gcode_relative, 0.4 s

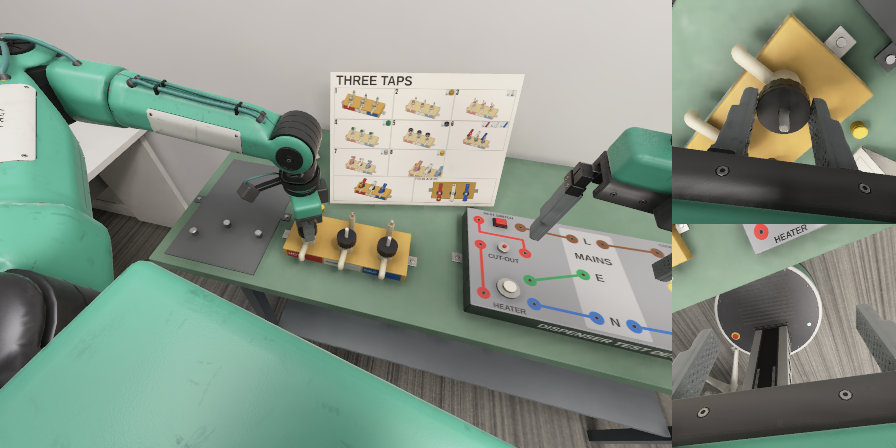R 395 -155 288, 0 0 -100, 0 -100 0, 110. L 418 240 76, -1 0 -100, 75 66 0, 41. Base. Head 25 52. Camera 122 32 543, 55 26 -79, 43 -90 0

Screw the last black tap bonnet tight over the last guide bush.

T1 G91 G1 X0.3 Y0.2 Z-0.1
T2 G91 G1 X0.5 Y0.6 Z-0.3 A0.1 B0.0 C23.8 S51.0
